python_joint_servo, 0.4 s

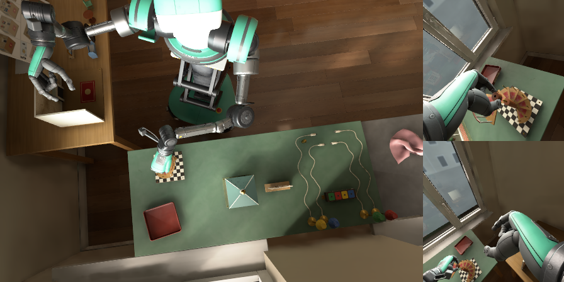R joints 90 56 -19 107 70 -102 83, 495 -278 1316, 43 60 -67, 82 -57 1, 28, tips 15 17 125, 15 76 125, 6 44 74, -10 40 66, -21 39 60. L joints 73 17 -53 88 35 -88 46, 611 12 969, 0 -6 -100, -100 9 0, 7, tips 17 -31 124, 16 -62 125, 7 -45 62, -10 -43 56, -22 -42 51. Torso joints 225. Base. Camera 630 255 2022, -17 -6 -98, -29 96 0
right.servo_j([1.563, 0.985, -0.333, 1.868, 1.216, -1.786, 1.453])
right.gripper.move(0.028)
right.move_thumb(0.015, 0.017, 0.125)
right.move_index(0.015, 0.076, 0.125)
right.move_middle(0.006, 0.044, 0.074)
right.move_ring(-0.010, 0.040, 0.066)
right.move_little(-0.021, 0.039, 0.060)
left.servo_j([1.273, 0.294, -0.920, 1.528, 0.619, -1.536, 0.808])
left.gripper.move(0.007)
left.move_thumb(0.017, -0.031, 0.124)
left.move_index(0.016, -0.062, 0.125)
left.move_middle(0.007, -0.045, 0.062)
left.move_ring(-0.010, -0.043, 0.056)
left.move_little(-0.022, -0.042, 0.051)
torso.move(0.225)
base.move(0.000, 0.000, 0.000)

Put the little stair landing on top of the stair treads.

right.gripper.move(0.027)
right.move_middle(0.007, 0.044, 0.074)
left.servo_j([1.278, 0.291, -0.934, 1.523, 0.616, -1.536, 0.784])
left.gripper.move(0.000)
left.move_thumb(0.017, -0.044, 0.120)
left.move_index(0.018, -0.049, 0.121)
